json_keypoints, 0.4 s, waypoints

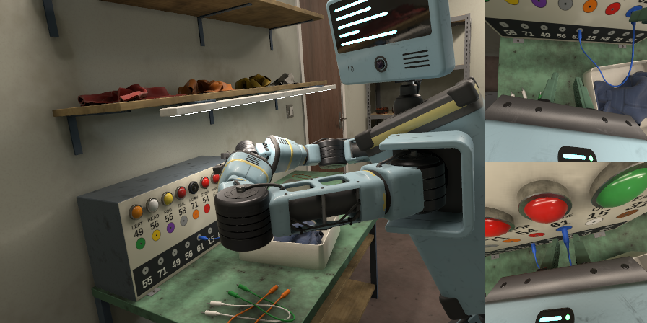R 720 9 180, 58 0 -81, -1 -100 -1, 27. L 567 195 193, 56 -12 -82, -21 -98 0, 30. Base. Camera -35 953 560, 56 -80 -20, -83 -55 -10
{"right": {"points": [649.6, 8.1, 277.3, 719.9, 31.8, 180.1, 719.4, -14.7, 179.6]}, "left": {"points": [499.7, 209.2, 291.3, 562.0, 170.6, 193.0, 572.3, 219.7, 193.1]}, "base": [0.0, 0.0, 0.000]}

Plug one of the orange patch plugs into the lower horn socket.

{"right": {"points": [601.3, -0.1, 303.9, 671.5, 23.6, 206.7, 671.0, -23.0, 206.1]}, "left": {"points": [453.8, 246.3, 249.9, 481.4, 178.9, 151.3, 518.4, 212.9, 151.2]}, "base": [0.1, 0.0, 0.000]}
